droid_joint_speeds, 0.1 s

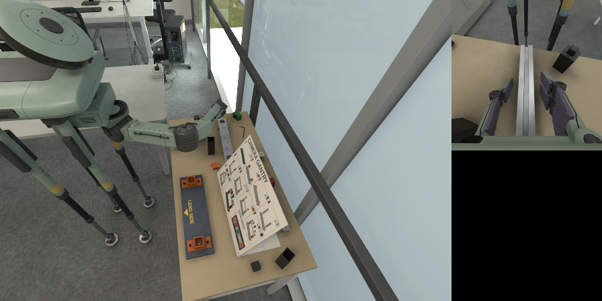R joints 34 102 -103 103 133 -105 48, 548 82 43, -67 -20 -71, -29 96 0, 52. Torso joints 620. Base. Camera 587 -794 939, 12 64 -76, 99 -14 4

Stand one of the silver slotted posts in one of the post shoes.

[0.06, -0.04, -0.02, 0.14, -0.04, 0.08, 0.04, 0.83, 0.000, 0.000, 0.000, 0.00]
